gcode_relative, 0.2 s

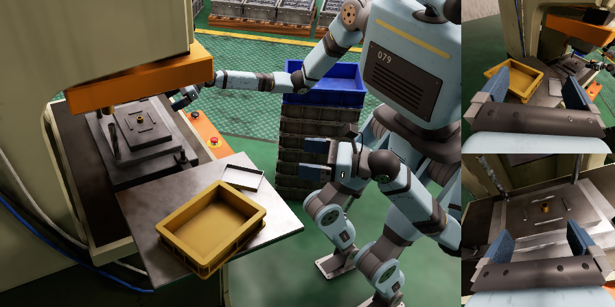R 649 -632 964, 91 -13 -39, -14 -99 0, 94. L 621 178 1255, 72 -70 -7, -70 -71 -6, 94. Camera 1164 782 1940, -37 -67 -65, -87 49 0

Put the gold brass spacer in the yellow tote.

T1 G91 G1 X11.8 Y-6.5 Z-13.2 A0.1 B-0.6 C-2.9 S94.0
